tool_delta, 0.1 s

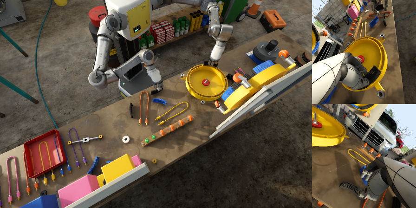R 12 926 606, 0 100 0, 51 0 -86, 31, tips 15 26 134, 26 73 136, 7 75 135, -11 43 71. L 414 883 785, 15 97 20, 37 -24 90, 5, tips 17 -41 135, 25 -63 135, 6 -61 135, -11 -47 60. Base. Camera 1024, 0 90 44, 100 0 0

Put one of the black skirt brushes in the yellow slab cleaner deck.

R500500500500500500499t500499500i500499500m500499500r500500500 L501498506501500499495t500481493i499509496m499511495r500500500 B500500500
